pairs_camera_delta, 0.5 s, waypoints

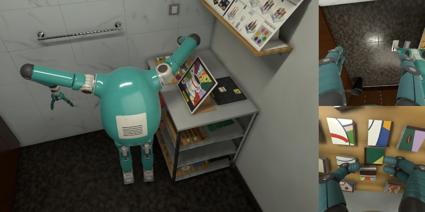R 177 -358 2025, -1 70 71, -40 -66 64, 47, tips 0 -32 130, 12 31 131, -12 32 131. L -744 3 1787, -1 69 72, 99 -10 11, 126, tips 0 75 145, 12 -74 147, -12 -74 147. Base. Camera 2109, 1 -69 -72

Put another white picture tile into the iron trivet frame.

R: position x=-6 y=+1 z=+5 rotation rx=+0.2 ry=-0.3 rz=-0.1 grip=+1 thumb thumb_x=+0 thumb_y=+0 thumb_z=+0 index index_x=+0 index_y=+0 index_z=+0 middle middle_x=+0 middle_y=+0 middle_z=+0 | L: position x=+0 y=+0 z=+0 | base forward=+0 left=+0 turn_left=+0.0
